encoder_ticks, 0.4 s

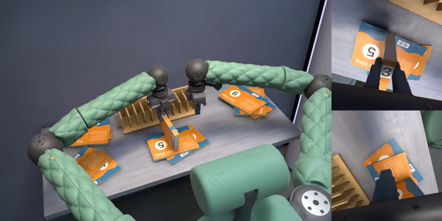R joints 98 43 -78 117 103 -103 -4, 652 -130 177, 0 0 -100, -98 18 0, 0. L joints 100 29 -86 103 105 -97 -97, 714 5 138, -9 -1 -100, 13 -99 0, 20. Torso joints 453. Base. Camera -277 253 1067, 73 -19 -66, -32 -95 -8
3165,2541,1163,3375,3221,872,1999,0,3184,2381,1070,3217,3244,941,940,20,453,0,0,2048

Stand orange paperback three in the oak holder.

3194,2544,1128,3356,3230,893,1861,0,3267,2454,1022,3413,2894,1018,1000,14,454,0,0,2048
